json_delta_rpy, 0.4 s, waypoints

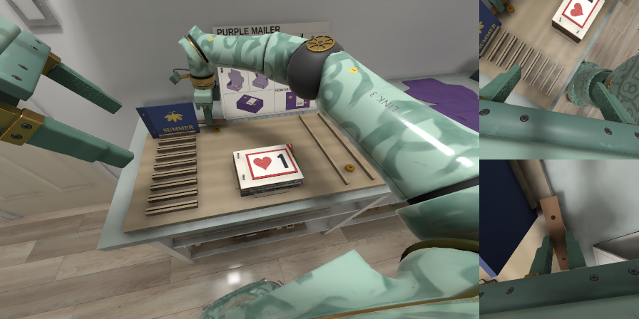R 672 -92 55, 1 2 -100, 95 -30 0, 21. L 415 68 267, 8 -46 -88, -99 -17 0, 110. Base. Head -21 51. Camera 203 -27 402, 58 -22 -78, -36 -93 0

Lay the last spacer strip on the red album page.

{"right": {"position": {"x": -58.1, "y": -24.1, "z": 41.9}, "rotation": {"roll": -3.5, "pitch": -3.5, "yaw": -25.5}, "grip": 0.00}, "left": {"position": {"x": 0.0, "y": -0.3, "z": -0.2}}, "base": {"forward": -0.1, "left": 0.0, "turn_left": 0.0}}
